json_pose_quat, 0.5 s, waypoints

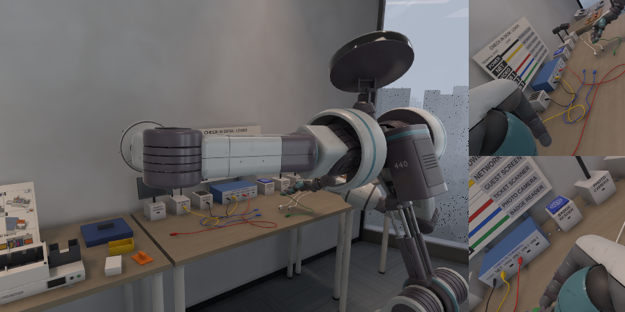R 698 -230 910, 35 84 -41, 86 -46 -22, 0, tips 23 46 154, 25 69 156, 9 56 78. L 596 481 1088, 16 -10 -98, -60 78 -18, 10, tips 22 -37 154, 23 -79 155, 9 -55 93. Base. Camera -472 917 1425, 81 -55 -18, -56 -83 0
{"right": {"position": [0.698, -0.230, 0.910], "rotation": [0.353, -0.749, -0.379, -0.413], "gripper": 0.000, "thumb": [0.023, 0.046, 0.154], "index": [0.025, 0.069, 0.156], "middle": [0.009, 0.056, 0.078]}, "left": {"position": [0.596, 0.481, 1.088], "rotation": [0.059, -0.324, 0.941, -0.075], "gripper": 0.010, "thumb": [0.022, -0.037, 0.154], "index": [0.023, -0.079, 0.155], "middle": [0.009, -0.055, 0.093]}, "base": [0.000, 0.000, 0.000]}

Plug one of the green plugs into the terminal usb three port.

{"right": {"position": [0.725, -0.252, 0.923], "rotation": [0.377, -0.779, -0.247, -0.436], "thumb": [0.026, 0.071, 0.144], "index": [0.029, 0.044, 0.145]}, "left": {"index": [0.022, -0.079, 0.155]}}
